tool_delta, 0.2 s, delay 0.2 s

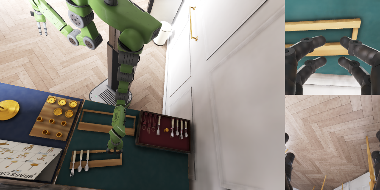R -637 911 982, -28 95 13, 33 23 -92, 126, tips 18 -74 147, 18 74 147, -18 74 147, -18 -74 147. L 33 1015 49, 0 95 -31, 100 -1 -2, 20, tips 18 18 147, 18 -18 147, -18 -17 146, -18 17 147. Base. Camera 1100, 20 88 43, 97 -22 0

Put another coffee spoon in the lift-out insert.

R500500500 L469409531500499496499t500500500i500500500m500500500r500499499 B500500500
